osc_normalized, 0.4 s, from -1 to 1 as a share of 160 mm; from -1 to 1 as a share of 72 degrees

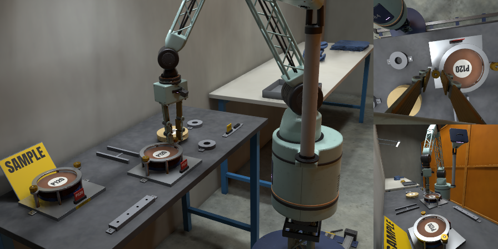R 522 217 954, 0 0 -100, 46 89 0, 38. Base. Camera -128 1652 1619, 36 -86 -36, -93 -36 -6

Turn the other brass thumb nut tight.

[0.000, 0.000, 0.000, 0.001, 0.000, 0.482, 0.57, 0.000, 0.000, 0.000]
